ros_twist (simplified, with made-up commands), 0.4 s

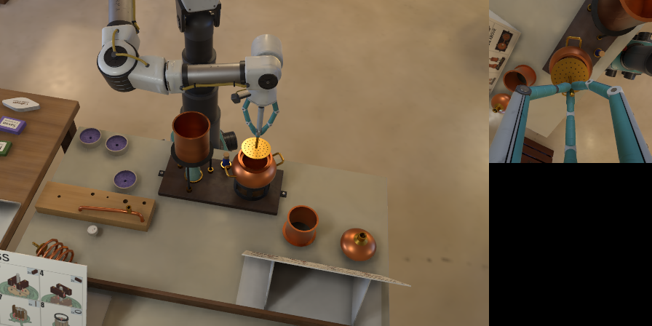R 459 58 290, 1 0 -100, -93 37 -1, 2, tips 0 -5 198, 6 4 199, -8 5 200. Base. Camera 1334 -332 1365, -57 23 -79, 31 95 6

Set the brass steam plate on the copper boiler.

twist: {linear: {x: 0.002, y: -0.001, z: -0.054}, angular: {x: 0.05, y: 0.09, z: 0.00}}
gripper: {position: 0.016}
thumb: {thumb_x: 0.000, thumb_y: -0.003, thumb_z: 0.002}
index: {index_x: -0.002, index_y: 0.003, index_z: 0.000}
middle: {middle_x: 0.000, middle_y: 0.000, middle_z: 0.000}
cmd_vel: {linear: {x: 0.000, y: 0.000}, angular: {z: 0.000}}
